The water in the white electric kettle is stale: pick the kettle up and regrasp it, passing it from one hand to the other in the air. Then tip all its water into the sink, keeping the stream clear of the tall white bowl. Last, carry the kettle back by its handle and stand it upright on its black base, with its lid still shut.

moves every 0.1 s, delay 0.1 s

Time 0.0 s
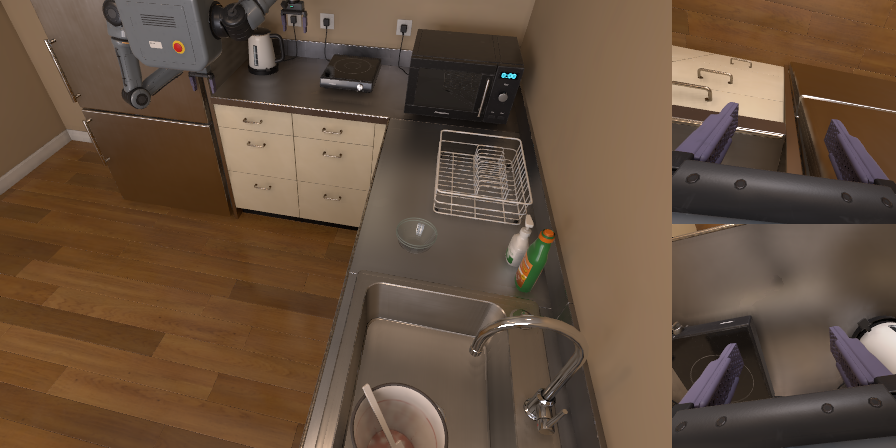C544 R452675776500600500403500523094e468589705 L336736740500600500403500522094e279711675

hold
R500497500 L500497500
R500490500e500491500 L500490500e500491500
R500482500e500482500 L500482500e500482500
R500477501e500478500 L500477501e500478500
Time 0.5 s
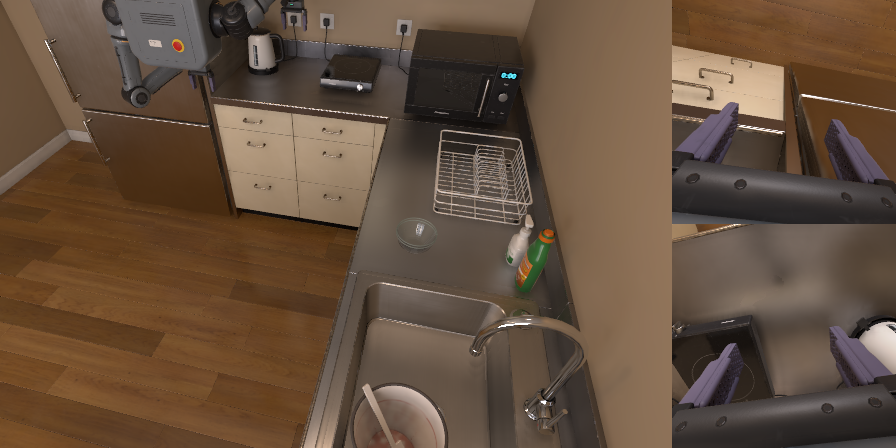C544 R452670776500600500403500523094e468584705 L336731740500600500403500522094e279707676

R500476500e499478500 L500475500e501479501
R500477500e499478500 L500477500e501479501
R500481500e500480500 L500481500e500479500
R500487500e501483501 L500487500e498480498
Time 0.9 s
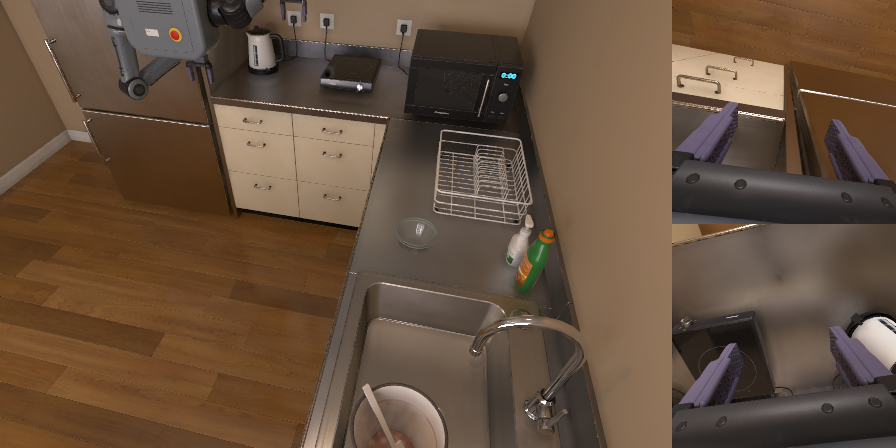C544 R452660776500600500403500523094e468575705 L336721740500600500403500522094e280698676

Le499488498
hold
R500500499
hold
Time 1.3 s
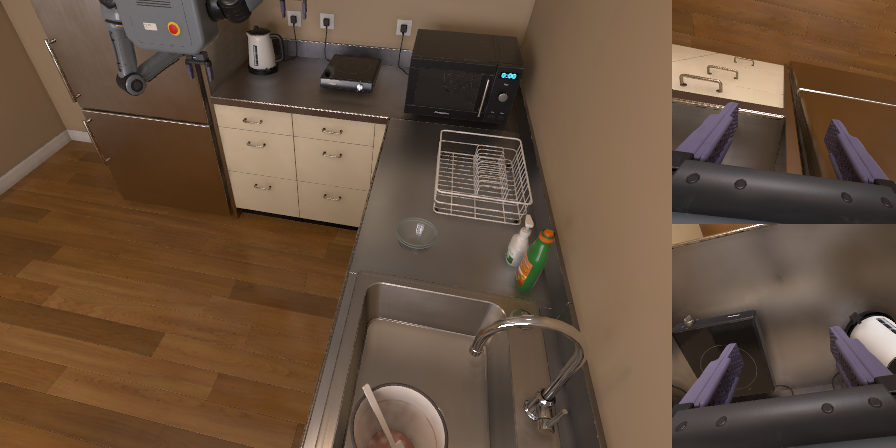C544 R452659776500600500403500523094e468573705 L335720740500600500403500522094e279695675

hold
B500499500
B498491497
B495478491
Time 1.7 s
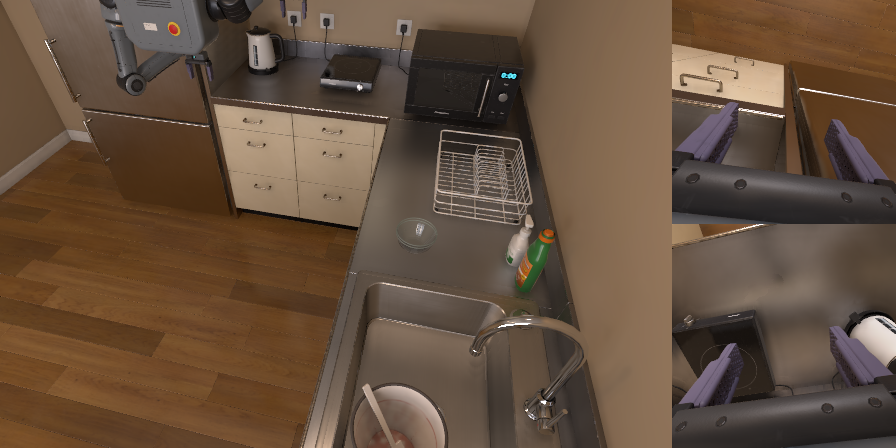C544 R453659775500600500403500523094e469573704 L336719740500600500403500523094e281695675

B492464486
B489452482
B487446480
B487444479
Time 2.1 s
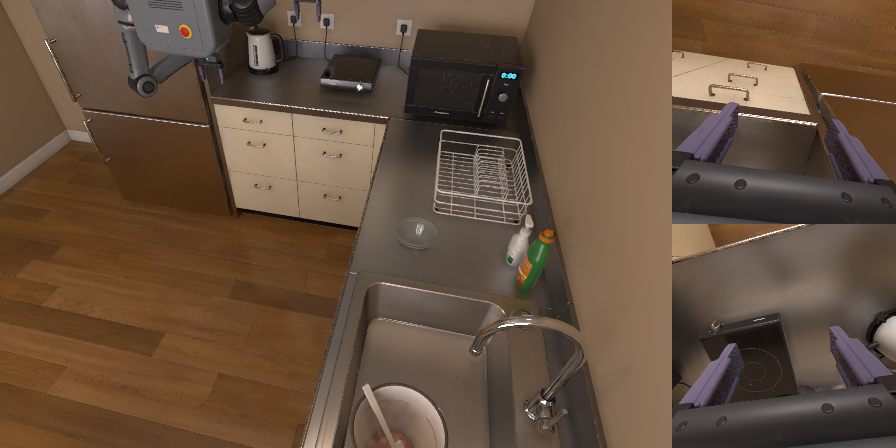C544 R477659761500600500404500528094e489573689 L359720731500600500404500528094e299695669

B488447480
B490454482
B492465486
B495478492
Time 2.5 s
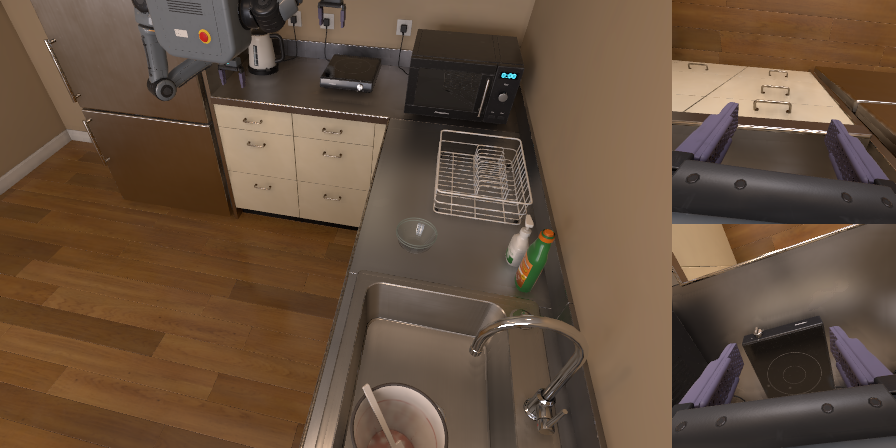C544 R502659744500600500406500533094e510573672 L382720720500600500406500533094e319695663

B498490497
B504491496
B510479491
B515464485
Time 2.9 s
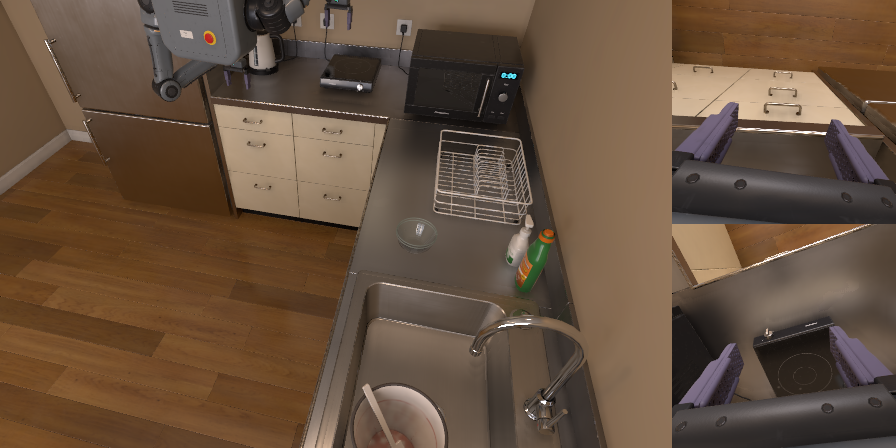C544 R509659741499600500406499535094e517573669 L388720720500600500406500535094e326695663

B518454481
B519450479
B519452480
B516458484
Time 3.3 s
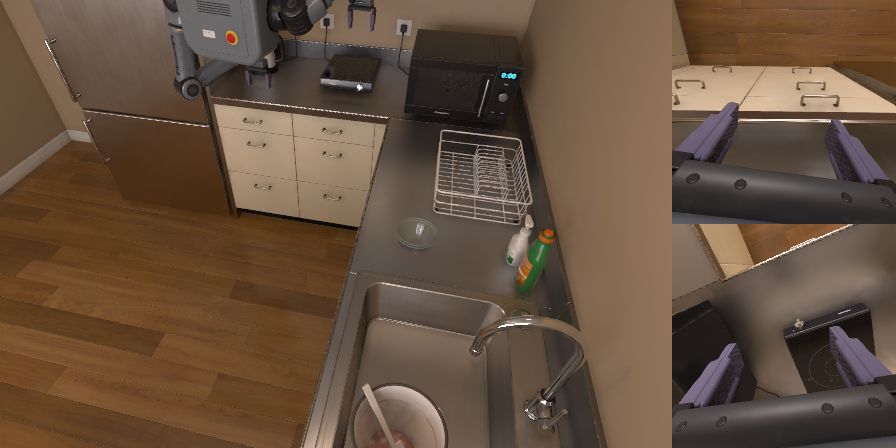C544 R538659734500600500409500541094e540573661 L417720720500600500408500540094e350695667

B512470488
B506486494
hold
hold
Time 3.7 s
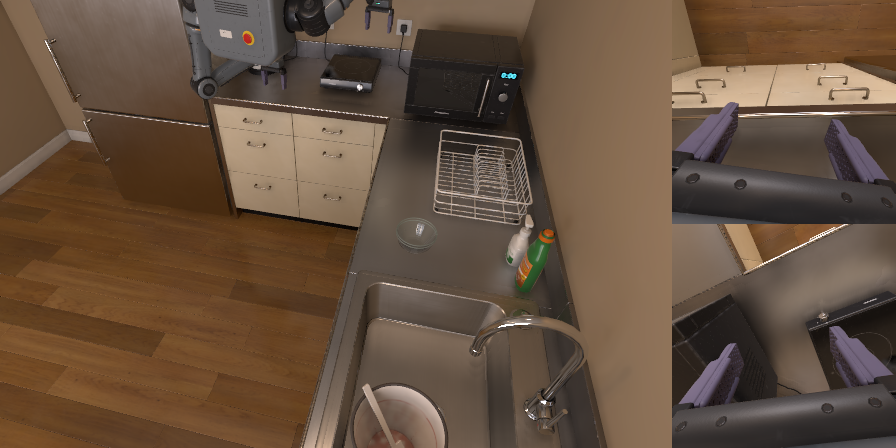C544 R549659731500600500409500543094e550573658 L428720720500600500409500542094e359695668

hold
hold
hold
hold
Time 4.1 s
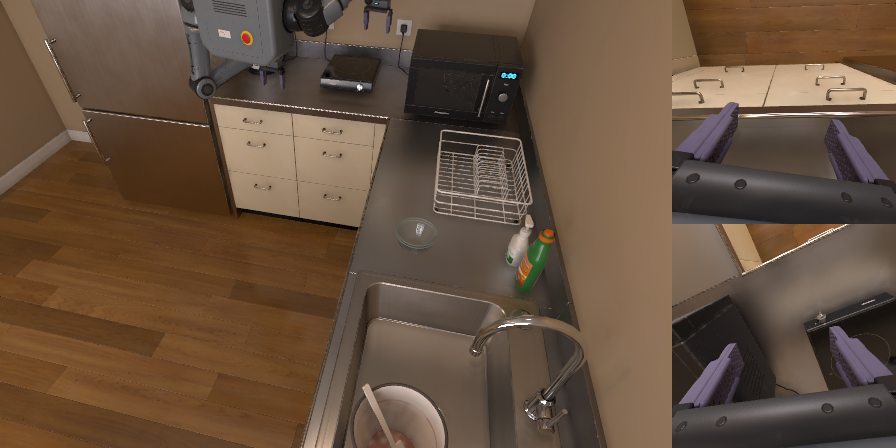C544 R549659731500600500409500542094e549573658 L427720720500600500409500542094e359695668

R498501500502498501460 L499500508503503500462
R496501499504496502460 L497501518506506499500
R495501499506495502460 L495502528509509499500
R494501499507495503500 L495502535511512499500
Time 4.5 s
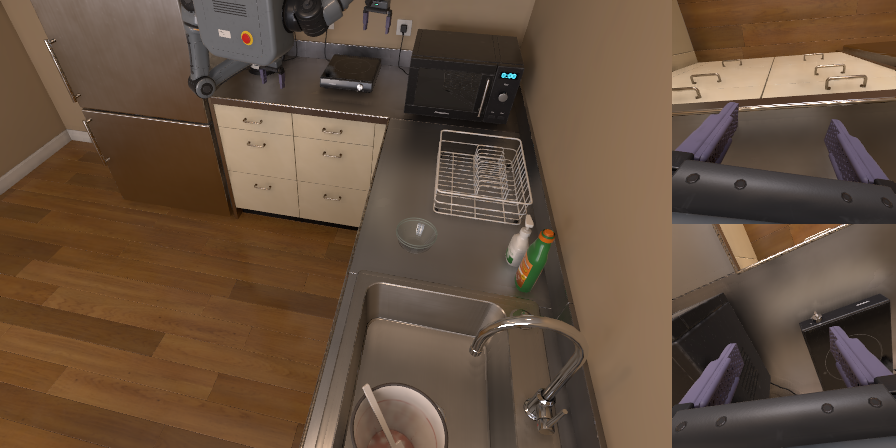C544 R547659731498600505408496538091e552574654 L426720727501600508413497550084e357694671

R493502498507494504460 L495502539513513498500
R492502498508492503474 L495502538513513498500
R491502498509492503500 L494502537513513498500
R492501498509492504500e514517477 L495501539513513498500
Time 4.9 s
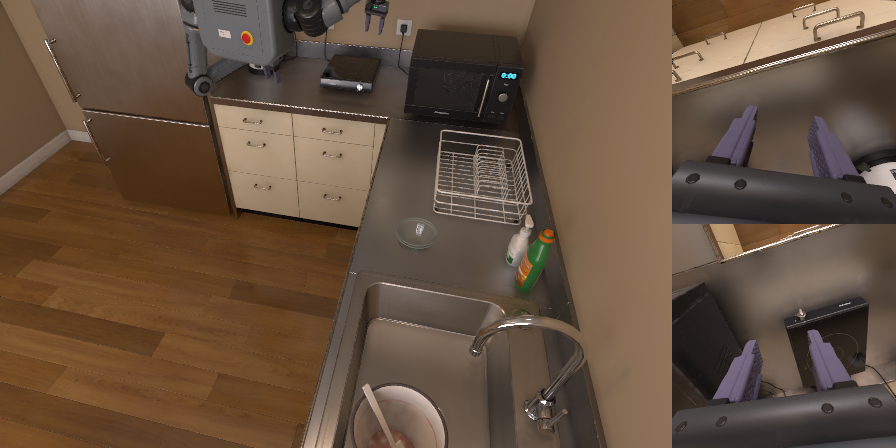C544 R544660730492598517404487527051e557577645 L424721744507596526425488565056e353694674

R492501498509492504500e513518478 L495501539513513498500
R492502498509493504500 L495501538514513498500
R491502498509493504500 L495501537514513498500
R491502497509492504500 L495501538514513499500
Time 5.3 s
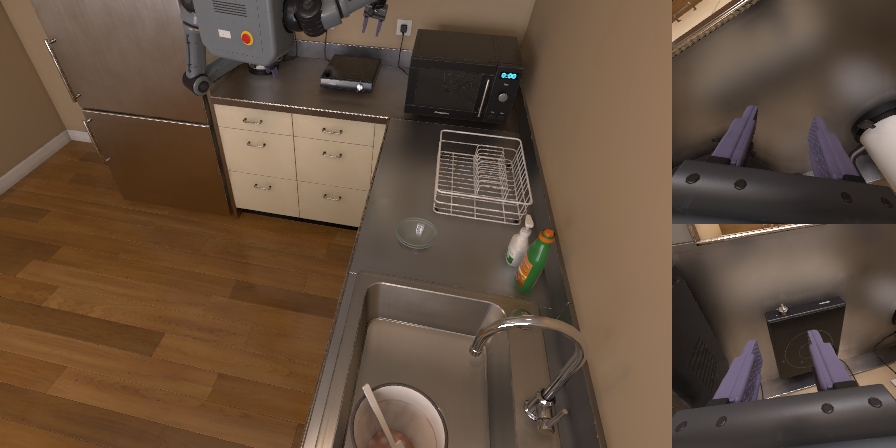C544 R540661729483594529403479513051e562584636 L422721761517589542439476575056e351693674

R492501498509492504500 L495500538514512500500
R492501498508492504500 L493498538514511501500
R491502497508492504500 L492496536515510502500
R492502497509493504500 L492495534516508504500
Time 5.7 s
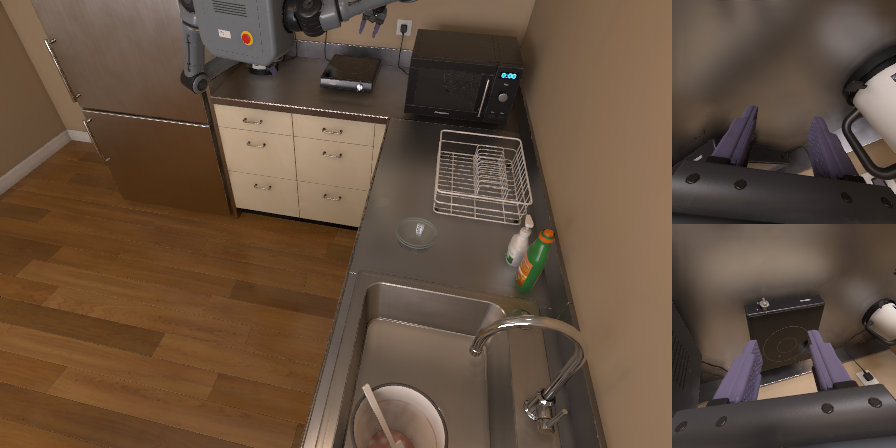C544 R537661728474589538404472498051e564589628 L419721777524579557453458578056e345691681

R491502498509493504500 L490494531517505506500e462480536
R491501498509492504500 L489492528517503508500e468478536
R492501497509492504500 L490491524516501509500
R492501497509492504500 L489490523516499509500
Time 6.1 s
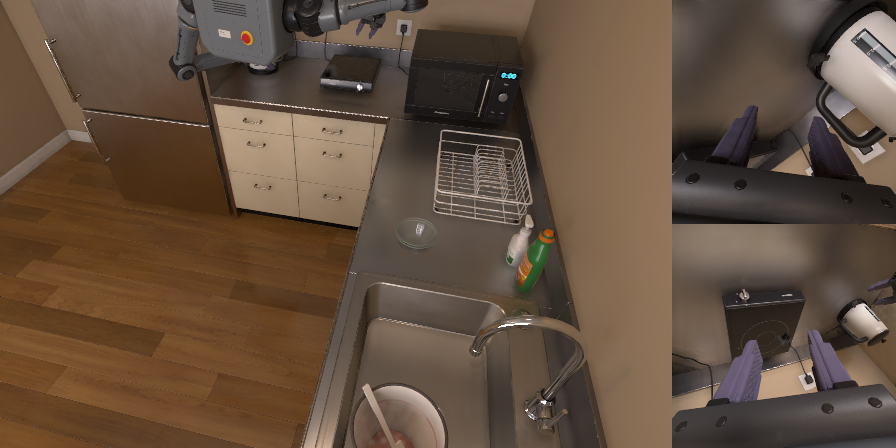C544 R533662727464581546407468483051e566595620 L415717790519565574463435567056e331683697

R491500497509492504500 L488489521516499509500
R491500496509493504500 L488489520516498509500
R491501496508493504500 L489489519516498510500
R492501497508492504500 L489489519516498510500
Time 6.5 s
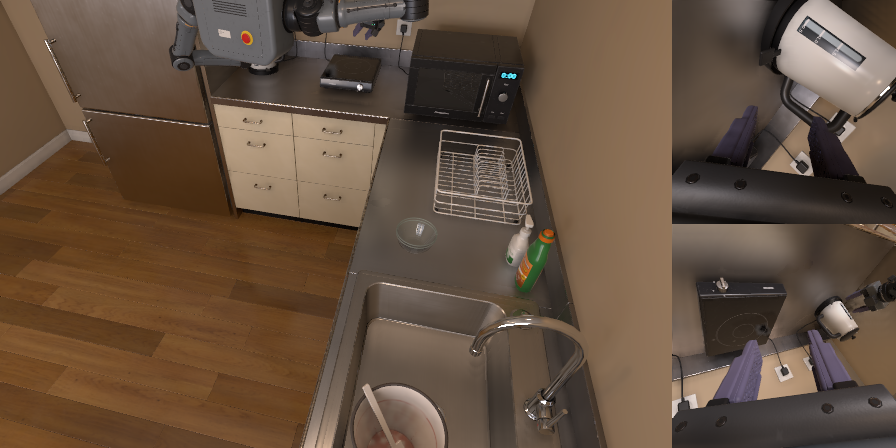C544 R529662725454572552412466468051e566600614 L410713799510547588473416548056e331679706

R492501497509492504500 L489488520516498510500
R492501496509493504500 L489488519516497510500
R491500496509493504500 L490488518516497509500
R491500496509492504500 L491488519516498509500
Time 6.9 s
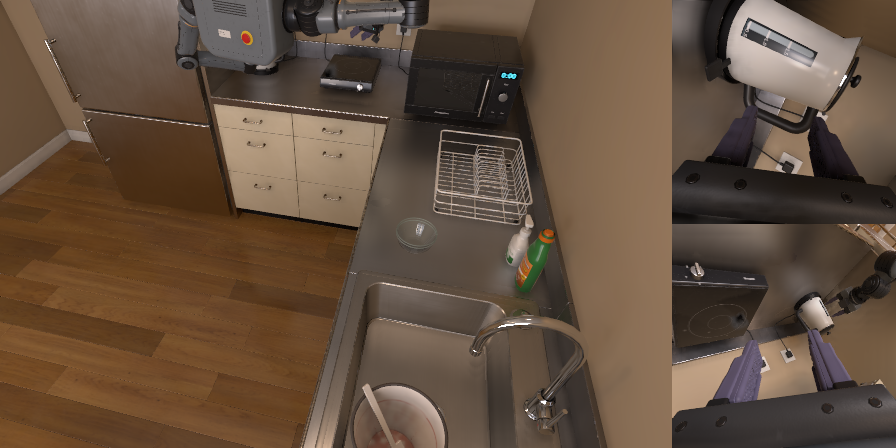C544 R524662723442561555419467451051e566604610 L404707808500522598487403522056e336680710

R492501497508493503500 L490489519515498510500
R494501497507494503500 L490488517515498509500
R495500497506495503500 L493491512512499507500
R496500498504496502500 L495494508508499505500
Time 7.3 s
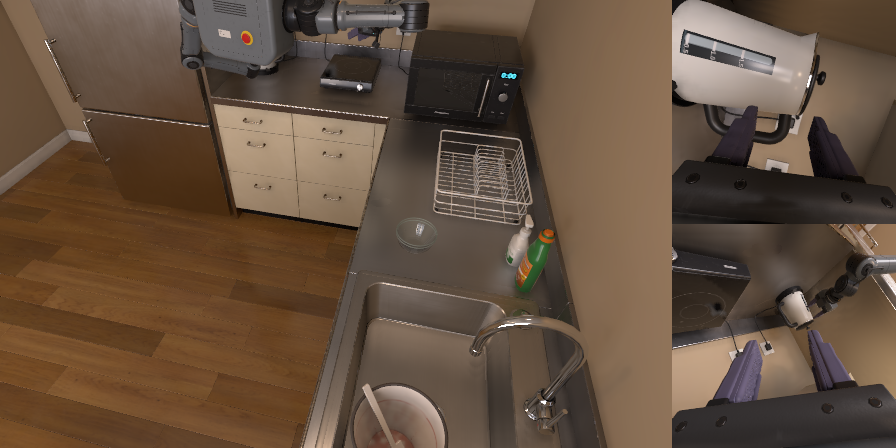C544 R522663722436553555425469442051e566606608 L401703815497504600498400504056e340680712

R498500499502498501500 L497497505
hold
R500500500
hold
hold
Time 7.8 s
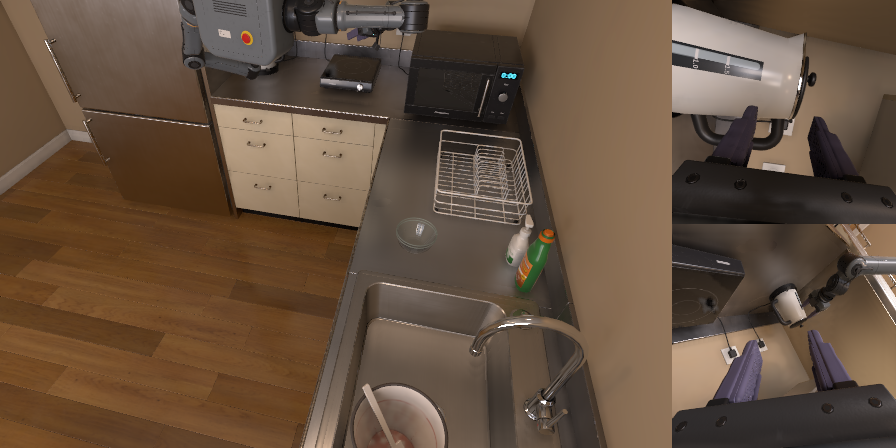C544 R521663722434552555426469440051e566606608 L400702816496500600500400500056e341680713

hold
L508500505500502500500
L517500512501505500500
L525500519501507500500
L529501522500509500500
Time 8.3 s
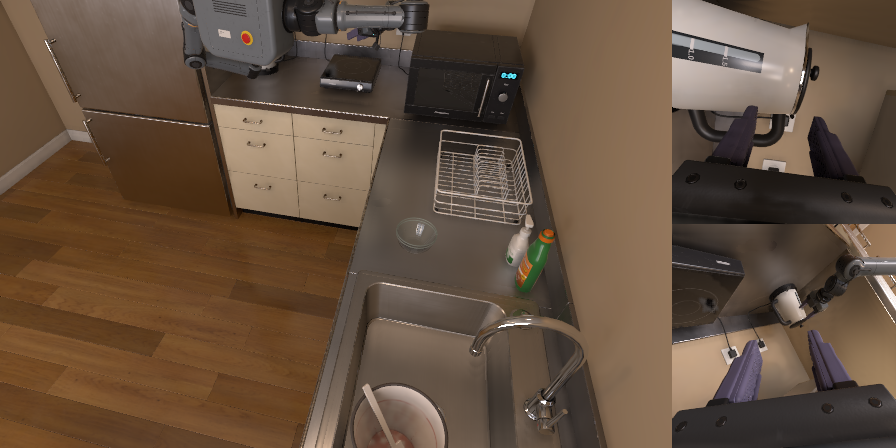C544 R521663722434552555426469440051e566606608 L405702820501500600500400500056e344680716

L527500524499508500500
L521500526499506500500
L514500526500504500500
L507500526
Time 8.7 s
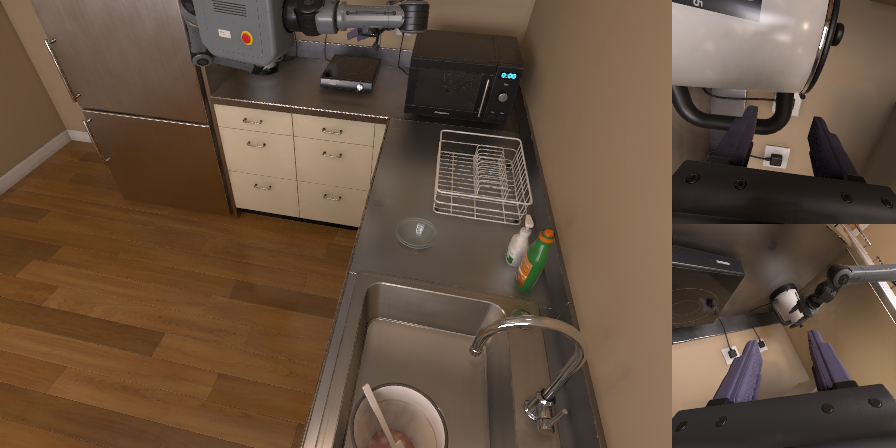C544 R522663722434552555426469440051e566606608 L416702831511500599500400500056e351679721

L504500526
L503500526
L502500523
L501500518
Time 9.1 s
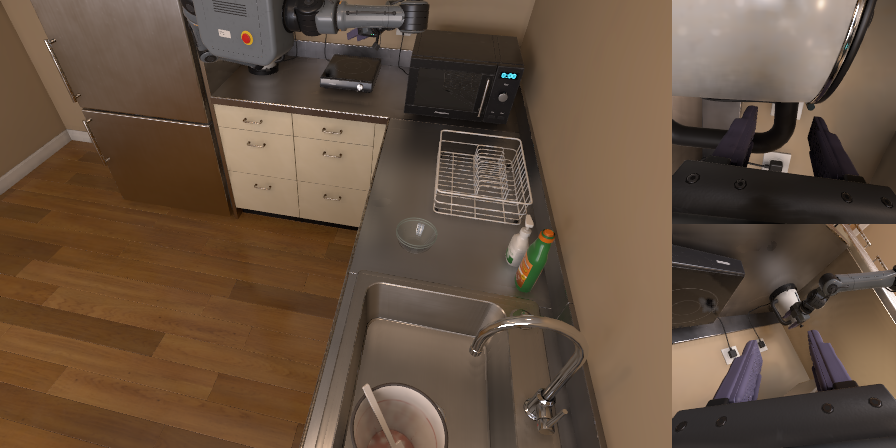C544 R521663722434552555426469440051e566606608 L418702842512500599500400500056e358677726

L501500510
hold
hold
L499500500500500500460
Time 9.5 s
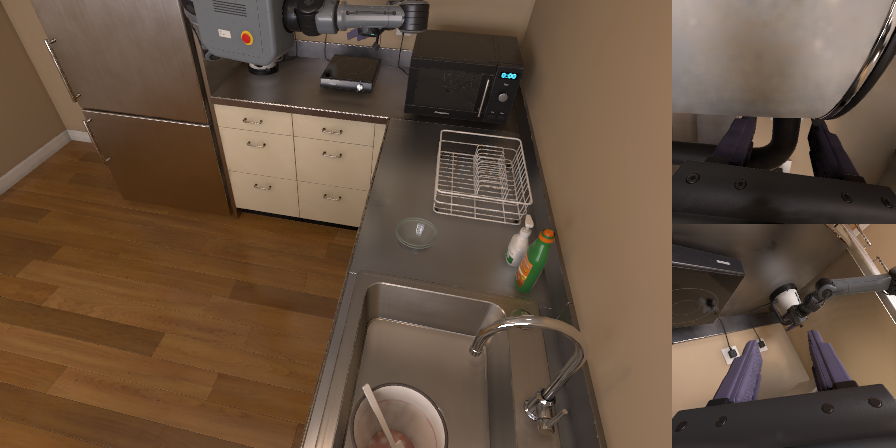C544 R521663722434552555426469440051e566606608 L418702846512500599500400500056e360676727

L500500500500500500460
L500500500500500500460
hold
L500500500500500500460
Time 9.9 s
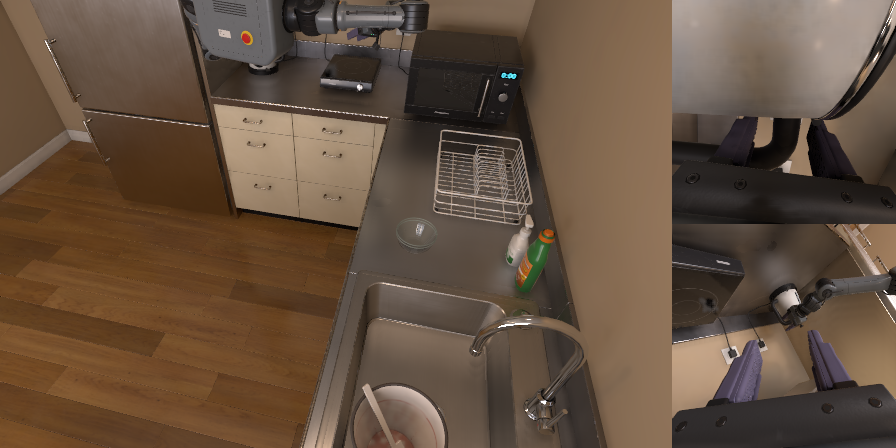C544 R522663722434552555426469440051e566606608 L418702846512500599500400500039e360676727

L500500500500500500461
hold
hold
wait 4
L500496500500500498500
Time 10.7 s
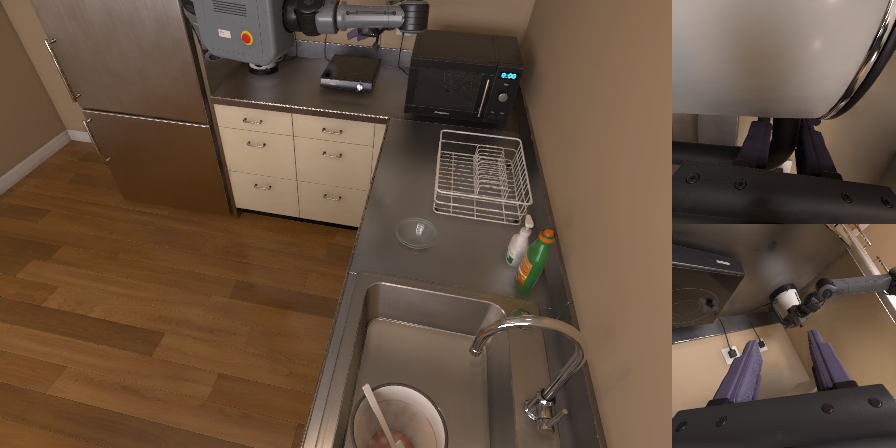C544 R521663722434552555426469440051e566606608 L418702846512500599500400500029e360676727

L500490499499500495500
L500482499499500492500e489496502
L502477500500501490500
L501474500500501491500
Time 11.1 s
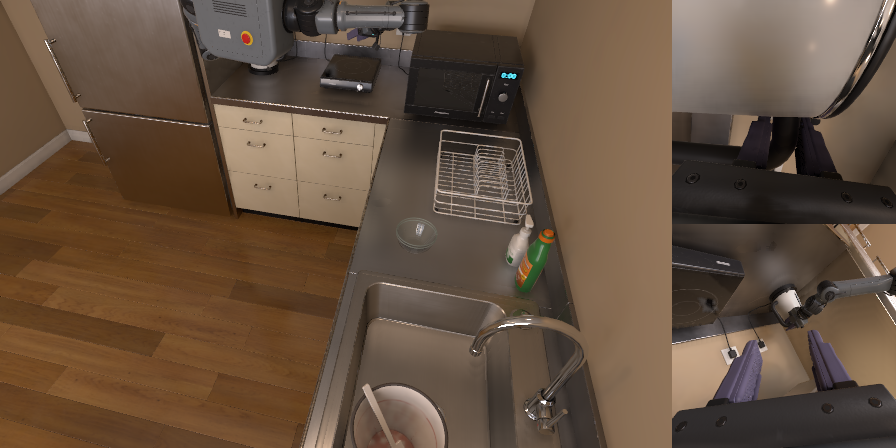C544 R521663722434552555426469440051e566606608 L418697845513501599489401502029e356675728

L500471498500500492500
R499500501 L500465496500500493500
L502464493500502493500
L504467487500505492500
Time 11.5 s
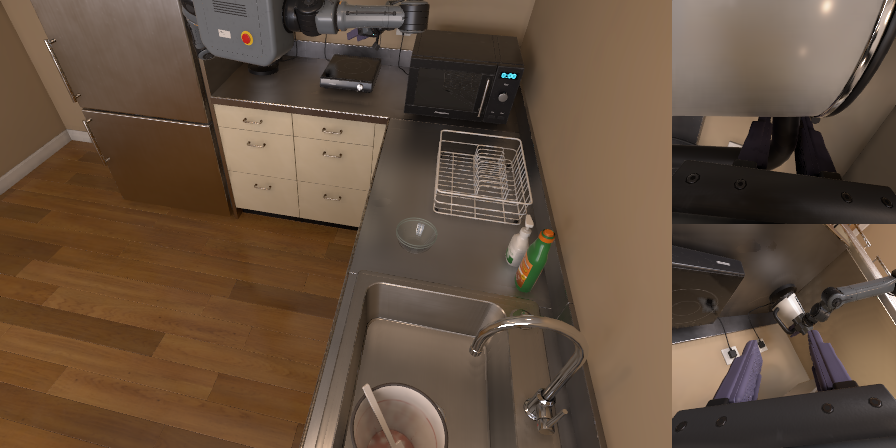C544 R521663722434552555426469440051e566606608 L419683841515501599472404505027e350675727

L507470482499508493500
L512474476499511495500
L514477472500514497500
L516482468500516499500
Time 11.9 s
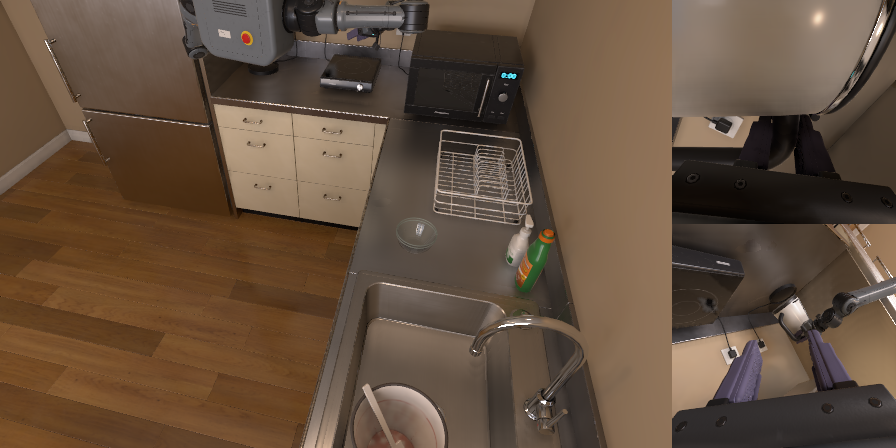C544 R521663722434552555426469440051e566606608 L423675831530501595465407512027e338672724

L517484468500516501500
L517486468500516501500
L517486468500516500500e476483499
L517486468501516500500e478482500
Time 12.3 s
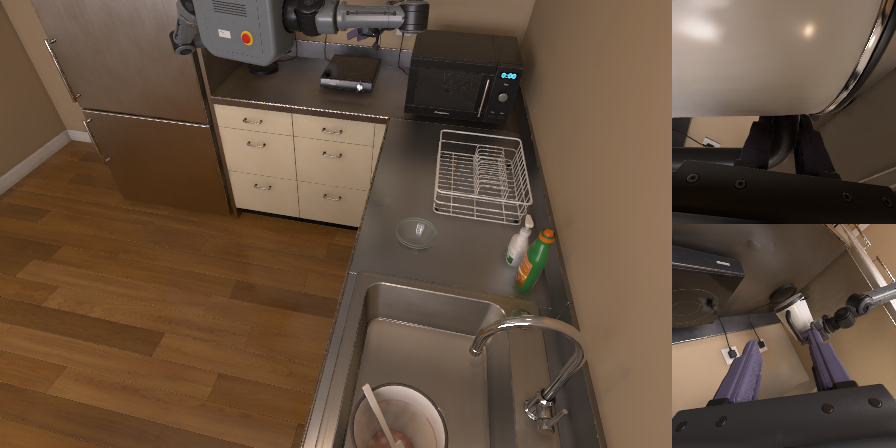C544 R521663722434552555426469440051e566606608 L431670816552502585467408522027e327666722

L517486468501516501500e481483500
L516486468501516501500e483483501
L516486467500516500500e484484501
L516486467500516500500e487485502
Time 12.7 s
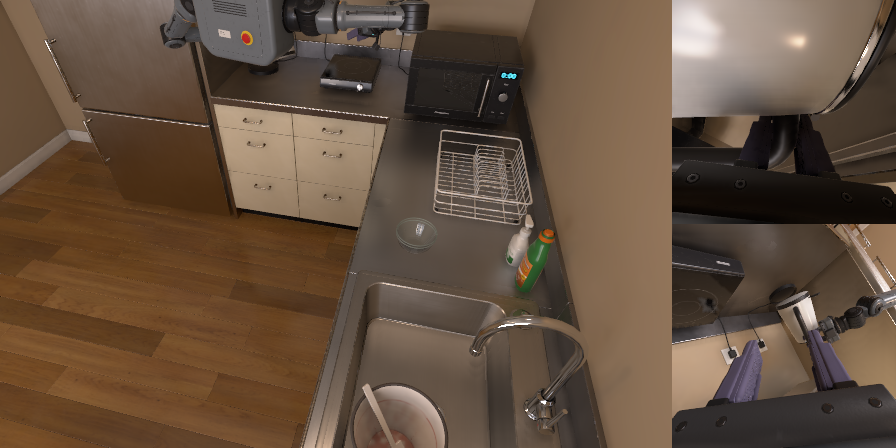C544 R521663722434552555426469440051e566606608 L438665801571502570473409531027e319659721

L516486467501516500500e489485502
L516486467501516500500e491485503
L516486467501515500500e493487503
L515486467501515500500e495489504
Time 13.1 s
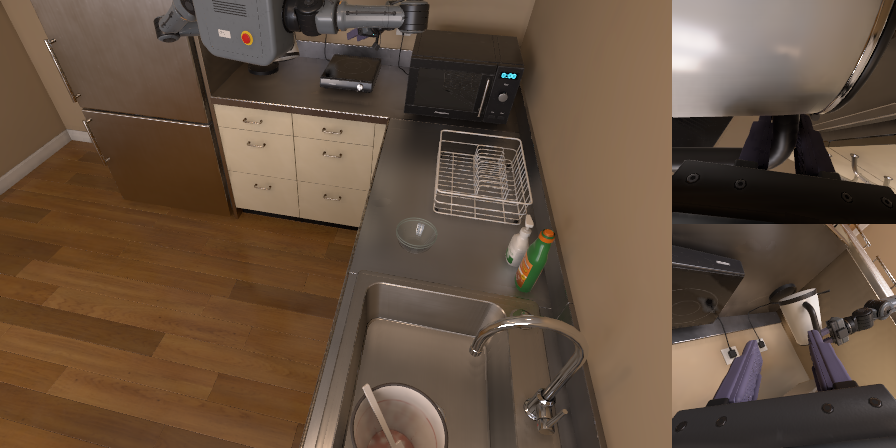C544 R521663722434552555426469440051e566606608 L445660786586502551480409537027e315653722

L515486466500516500500e496490504
L515486467500516500500e498492505
L514486467501515499500e500494505
L513488470501514499500e501495505
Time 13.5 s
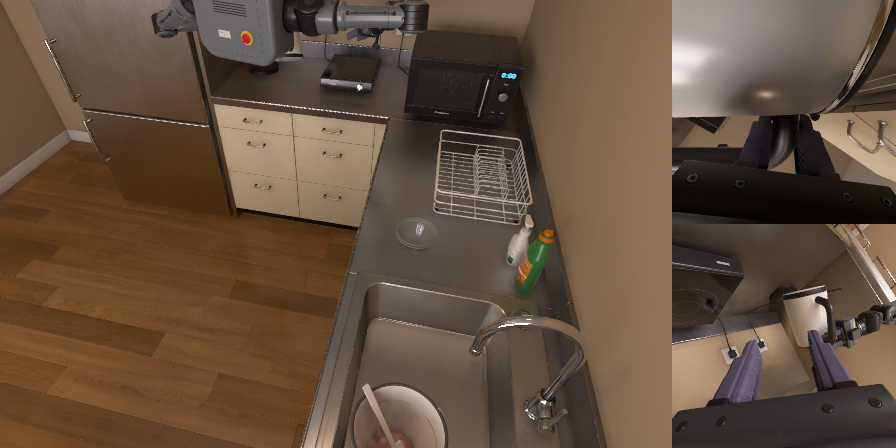C544 R521663722434552555426469440051e566607608 L452656770596502529489410542027e314650724

L511489474501512499500e502496505
L509490479501510500500e503498505
L508491482501509500500e503499504
L506492487501506500500e503499503
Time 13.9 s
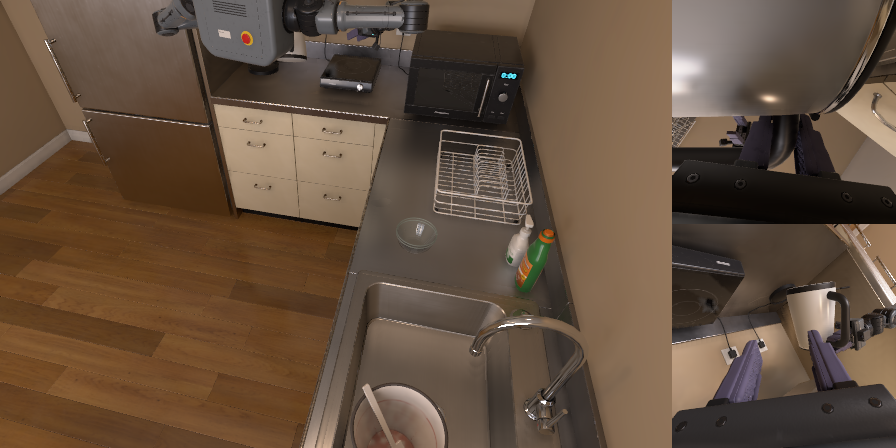C544 R521663722434552555426469440051e566606608 L456653760599502513496410544027e315649726

L504494492501504499500e502499502
L502496496e501500502
L501497499501501500500e500500501
Le500500500
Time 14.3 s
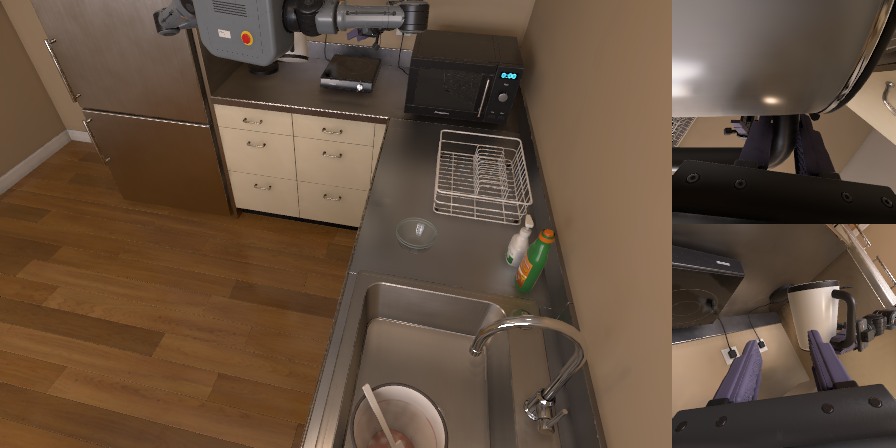C544 R521663722434552555426469440051e566607608 L457652757600501509497410544027e315650726

hold
L500497501501500499500
L500497501 B495498495
B488494487
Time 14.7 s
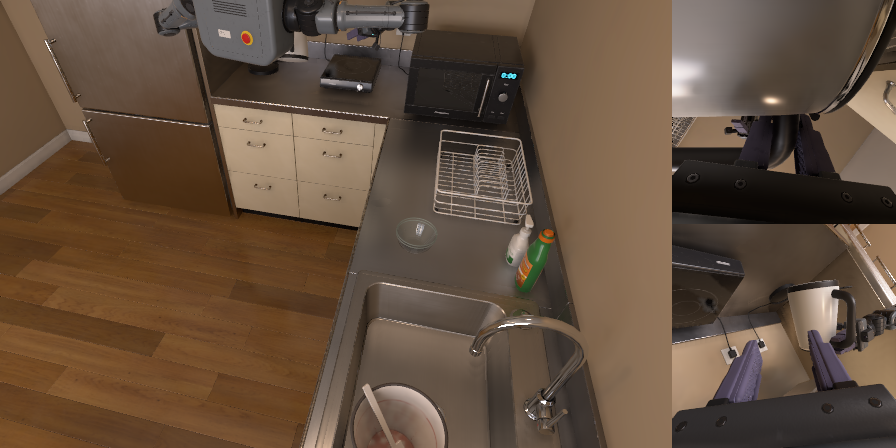C544 R522663721435552555426469441051e566606606 L457651757600500508497410544027e316650726

B479489477
B470485468
B462481459
B456478452
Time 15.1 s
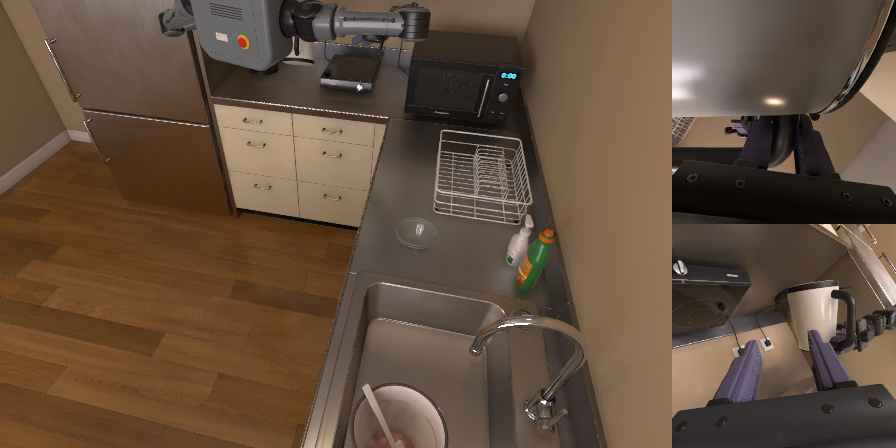C544 R529663697440552561420469448051e562606579 L468651739600500499501410544027e325650722

B450476446
B446474442
B443473438
B441472436
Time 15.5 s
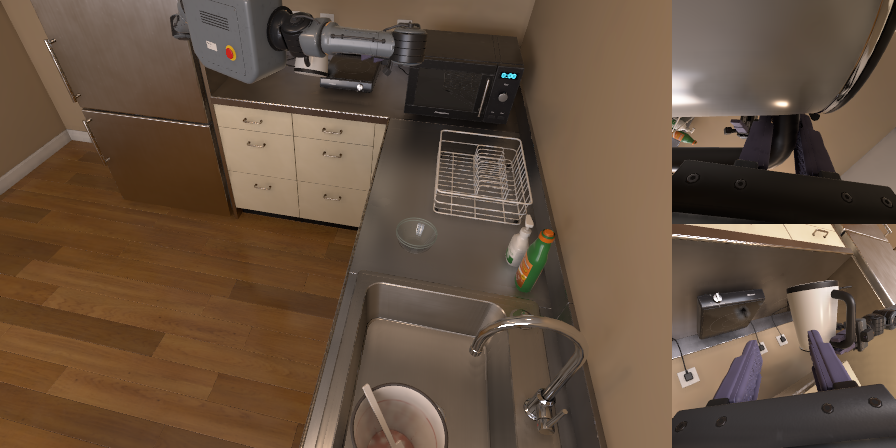C544 R538663645454552572411469465051e549606529 L487652698598500478509410543027e340650711

B439471435
B440471435
B442473437
B445474441
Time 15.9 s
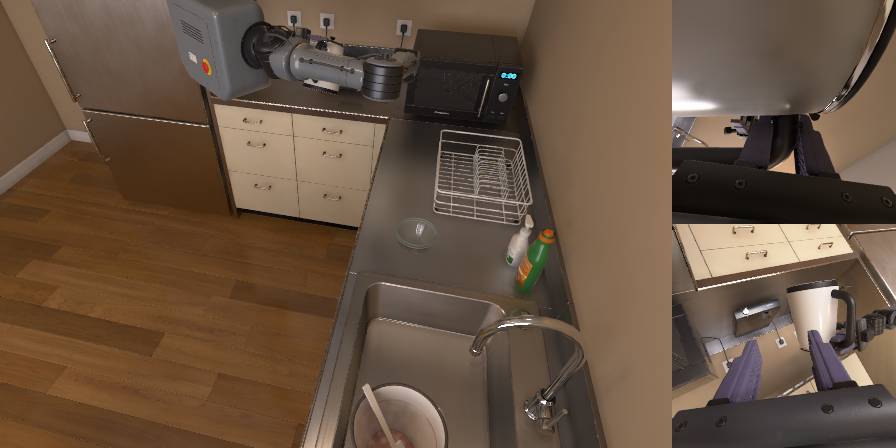C544 R536663598467552579407469481051e523606477 L495652659592500462517410541027e355650697

B450476446
B456479452
B462482459
B470485467
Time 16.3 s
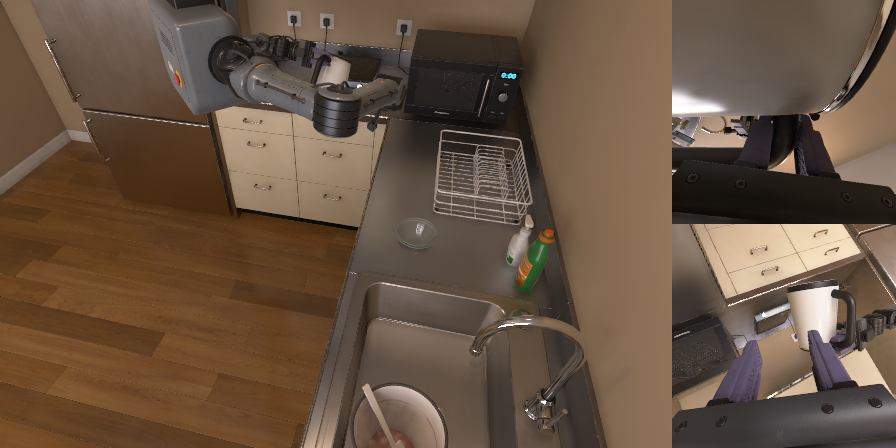C544 R528663560479552583405469495051e497606441 L497652626586500448523410538027e364650684

B478488475
B486492484
hold
B499495495
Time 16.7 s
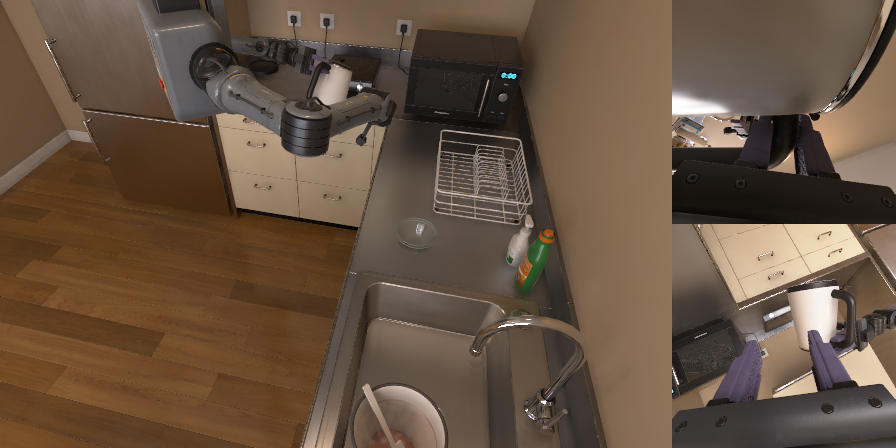C544 R524663546484552584405469500051e487606430 L496652614583500444525410537027e367650679

B500487488
B498477478
B496467470
B494459462
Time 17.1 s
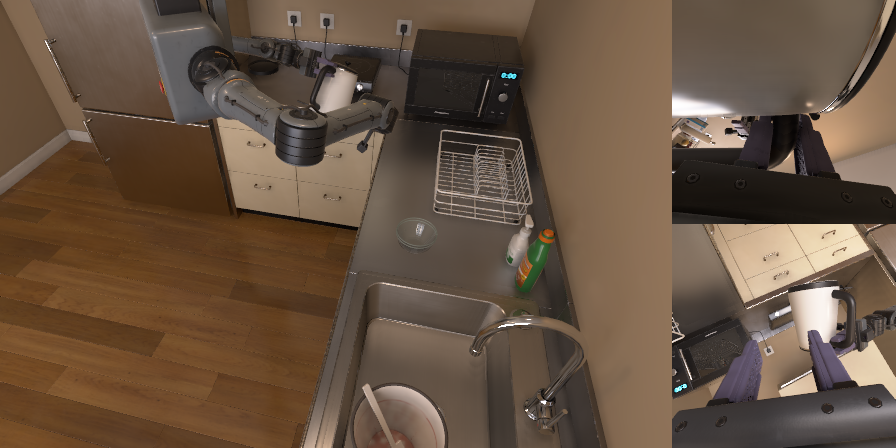C544 R527663531489552585405469506051e483606416 L504651600579500439527410535027e378650672

B493452455
B492446449
B491441444
B491437440
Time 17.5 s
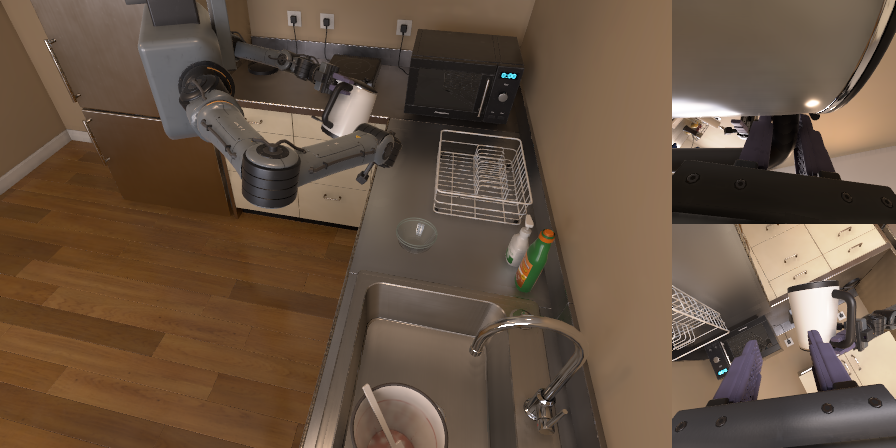C544 R530663488502552586407469520051e469606381 L517651560569500428532410530027e405650651

B490434438
B490433437
B490434437
B490435439
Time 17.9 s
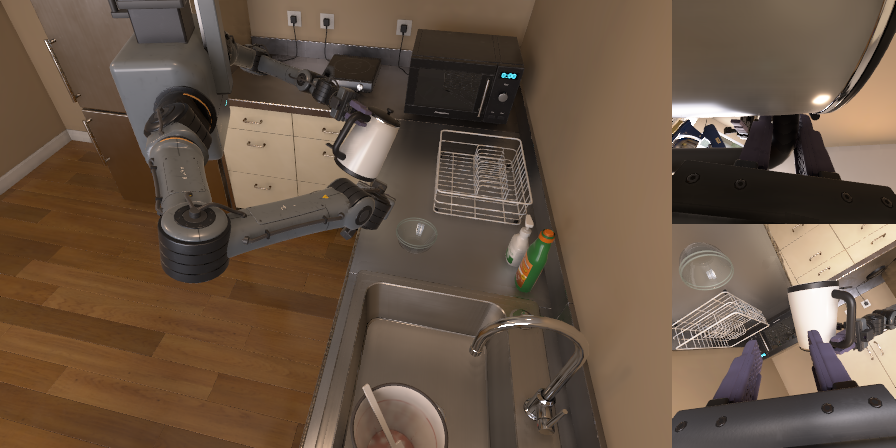C544 R524663434518552584413469538051e444606341 L526652507554500416537410524027e433650618

B491438441
B491442445
B492447450
B493454456
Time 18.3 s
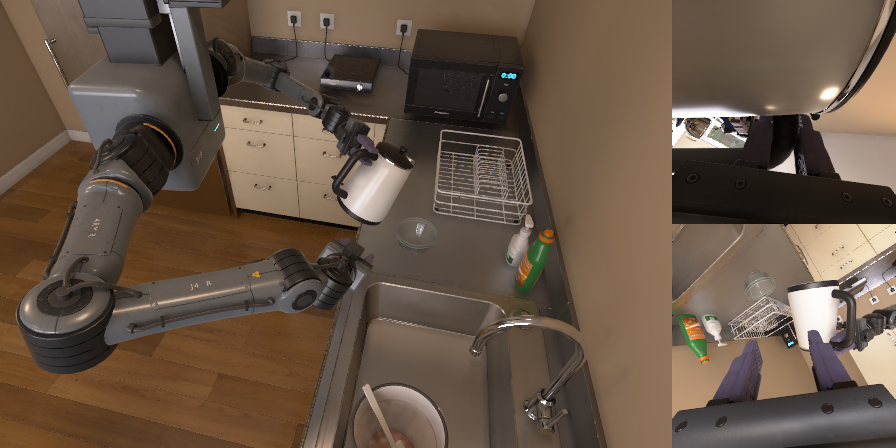C544 R510663388532552579421469552051e415606311 L524651460538500408541410517027e451650585

B495462463
B497470472
B498478480
B499488488
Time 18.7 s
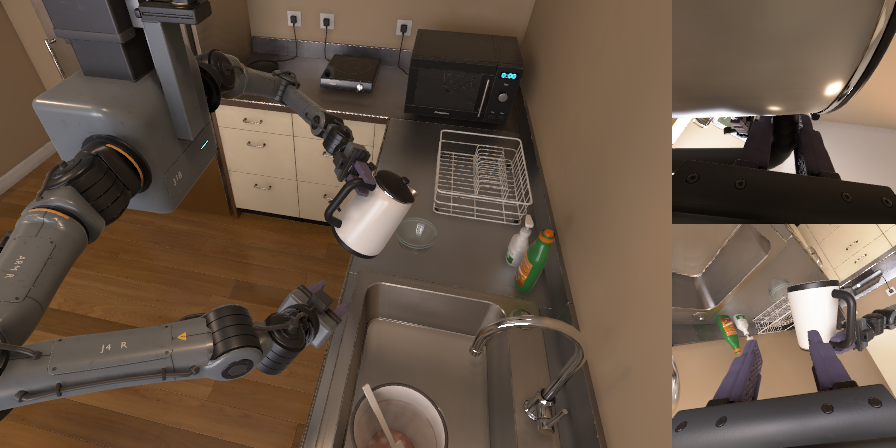C544 R499663363540552576426469560051e398606297 L520652434529500404542410513027e459650566

hold
hold
hold
hold
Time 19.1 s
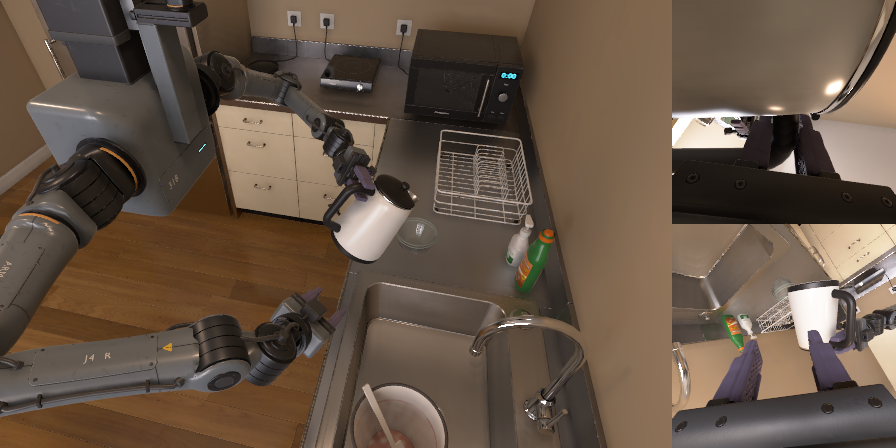C544 R499663364540552576426469560051e397606296 L520652434529501404542410512027e460650566

hold
hold
hold
R507501504502499500500 L505499496500502500500
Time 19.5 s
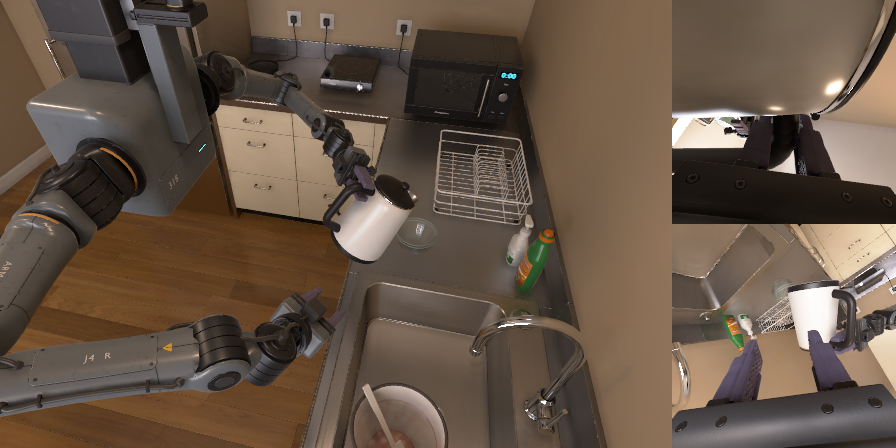C544 R499663363540552576426469560051e397606296 L520652434529500404542410513027e460650565

R513502507505499501500 L510500492500503501500
R518503509507498501500 L516501488500504501500
R520503511508498501500 L520503485501506501500
R524504514509498501500 L524505481501508502500
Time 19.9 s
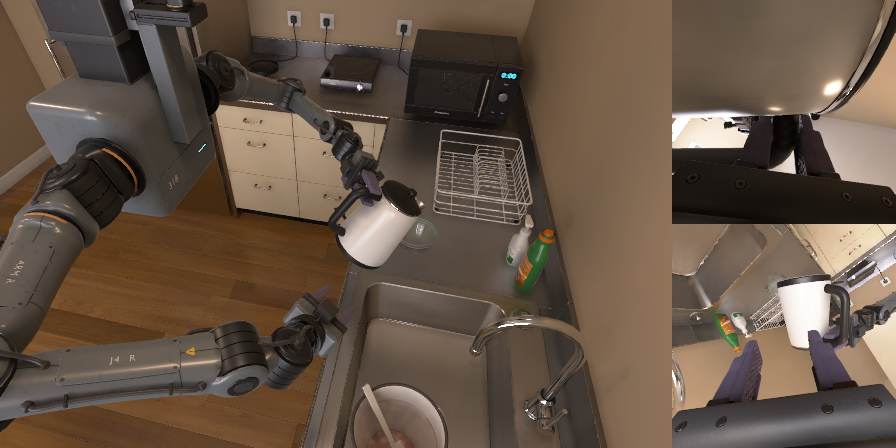C544 R506664367537545581425462555051e406606297 L526654429522501402546412510027e466654559

R527505515510497501500 L528504479500509503500
R528505515510497501500 L530505478501509503500
R527504515511498501500 L530506478501509503500
R527504515511498501500 L530506478501509503500
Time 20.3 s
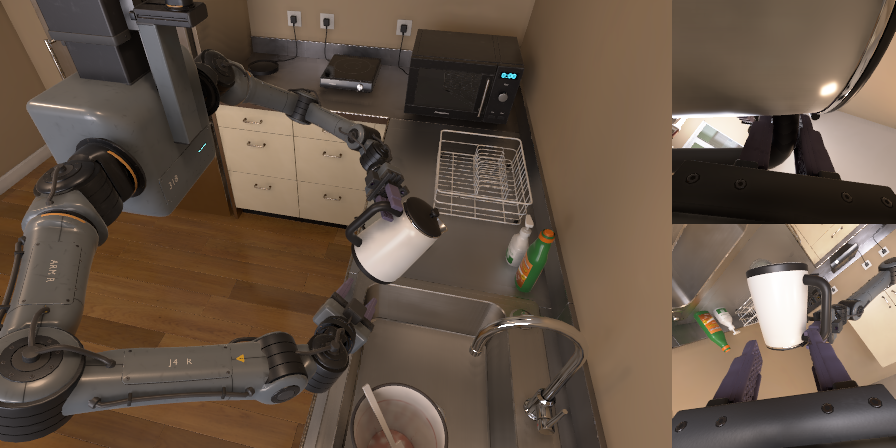C544 R517666374532532589424453544051e422610300 L538657419507501400552414503027e479656543

R528505515511497501500 L529506477501509504500
R528505515511497501500 L530505477501509504500
R528505515510498501500 L530505478501509504500
R528504514510498501500 L529505478501508503500
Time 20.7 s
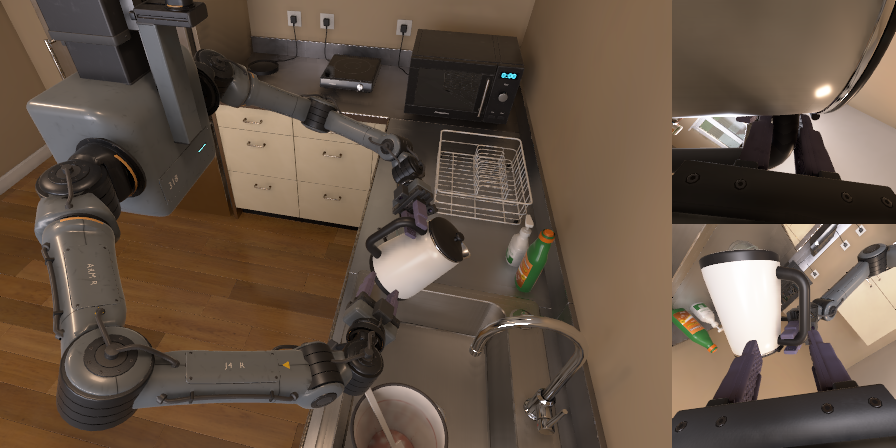C544 R529669381527518595423445533051e435621307 L551661409492501400557418494027e493650524

R527504514511498501500 L527505478501508503500
R524504513510498501500 L524504481501507503500
R521503511508498501500 L521502485501506503500
R517503508506499501500 L517501489501504502500
